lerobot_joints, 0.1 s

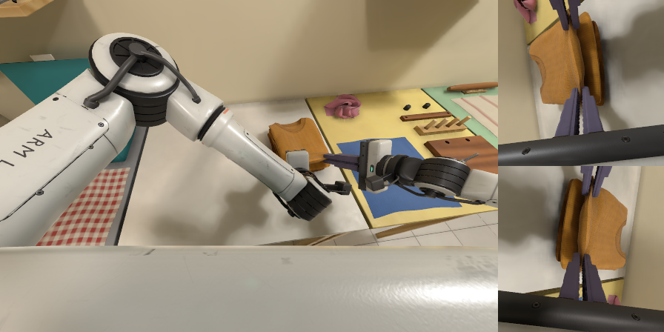R joints 65 85 -96 127 -142 23 -36, 459 -265 871, 64 38 -67, 69 11 72, 6. L joints 93 -16 -119 100 -138 80 46, 438 -137 871, 73 -13 -68, -69 -12 -72, 6. Torso joints 366. Base. Head 0 57. Camera 140 0 1321, 54 0 -84, 0 -100 0
{"right_j1.pos": 65.0, "right_j2.pos": 84.9, "right_j3.pos": -96.2, "right_j4.pos": 126.6, "right_j5.pos": -142.2, "right_j6.pos": 22.7, "right_j7.pos": -36.0, "right_grip.pos": 4, "left_j1.pos": 93.5, "left_j2.pos": -16.0, "left_j3.pos": -119.4, "left_j4.pos": 99.8, "left_j5.pos": -138.2, "left_j6.pos": 79.9, "left_j7.pos": 46.0, "left_grip.pos": 5, "t1.pos": 366.2, "forward.pos": 0.0, "left.pos": 0.0, "turn_left.pos": 0.0, "pan.pos": 0.0, "tilt.pos": 57.3}

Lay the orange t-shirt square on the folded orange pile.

{"right_j1.pos": 64.2, "right_j2.pos": 85.4, "right_j3.pos": -96.2, "right_j4.pos": 127.3, "right_j5.pos": -144.0, "right_j6.pos": 22.5, "right_j7.pos": -34.7, "right_grip.pos": 3, "left_j1.pos": 93.1, "left_j2.pos": -16.5, "left_j3.pos": -119.5, "left_j4.pos": 99.9, "left_j5.pos": -138.4, "left_j6.pos": 80.5, "left_j7.pos": 46.6, "left_grip.pos": 0, "t1.pos": 366.2, "forward.pos": 0.0, "left.pos": 0.0, "turn_left.pos": 0.0, "pan.pos": 0.0, "tilt.pos": 57.3}
